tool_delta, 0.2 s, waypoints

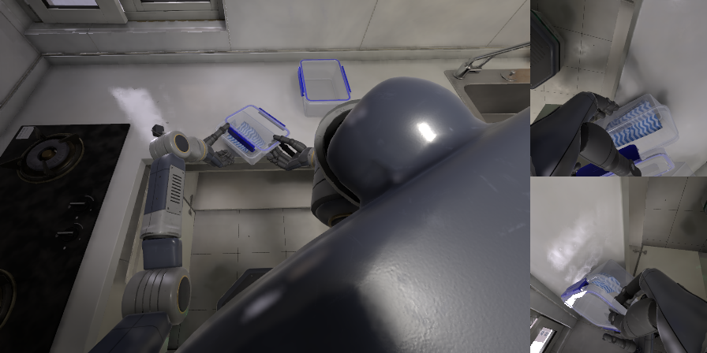R 35 550 441, -79 -13 59, -15 99 3, 0, tips 15 37 123, 21 49 125, 6 49 122, -12 48 121, -28 88 110. L -126 572 457, 56 24 79, 14 -97 20, 96, tips 15 9 124, 21 -103 125, 4 -102 125, -12 -103 122, -28 -100 105. Camera 1453, 0 87 49, 100 0 0

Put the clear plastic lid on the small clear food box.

R500500500501500500500t503532484i498478489m500494496r501497498l501500500 L499502508500503500500t500500500i500500500r500500500l500499500
